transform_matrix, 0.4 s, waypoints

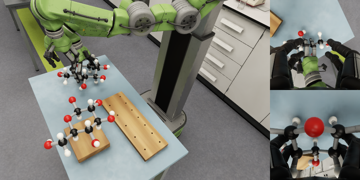R 478 -109 42, -12 31 -94, -93 -36 0, 102, tips 16 -62 145, 18 56 146, -18 57 146, -18 -56 146. L 595 -74 187, -6 -9 -99, 68 -73 3, 56, tips 18 36 147, 18 -36 147, -18 -35 147, -18 35 147. Base. Camera 781 573 716, -47 -50 -73, -78 62 8
right matrix: 0.343 -0.931 -0.124 0.478 -0.878 -0.365 0.310 -0.109 -0.333 0.002 -0.943 0.042; gripper: 0.102; thumb: 0.016 -0.062 0.145; index: 0.018 0.056 0.146; middle: -0.018 0.057 0.146; ring: -0.018 -0.056 0.146
left matrix: 0.727 0.684 -0.061 0.595 0.678 -0.729 -0.094 -0.074 -0.109 0.028 -0.994 0.187; gripper: 0.056; thumb: 0.018 0.036 0.147; index: 0.018 -0.036 0.147; middle: -0.018 -0.035 0.147; ring: -0.018 0.035 0.147
base: 0.000 0.000 0.000

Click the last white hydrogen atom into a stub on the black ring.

right matrix: 0.344 -0.931 -0.123 0.479 -0.878 -0.365 0.309 -0.109 -0.332 0.002 -0.943 0.048; gripper: 0.126; thumb: 0.019 -0.076 0.145; index: 0.018 0.076 0.145; middle: -0.018 0.077 0.145; ring: -0.018 -0.077 0.145
left matrix: 0.727 0.683 -0.069 0.595 0.678 -0.730 -0.090 0.002 -0.112 0.018 -0.994 0.234; gripper: 0.061; thumb: 0.018 0.039 0.146; index: 0.018 -0.038 0.147; middle: -0.018 -0.038 0.146; ring: -0.018 0.038 0.146
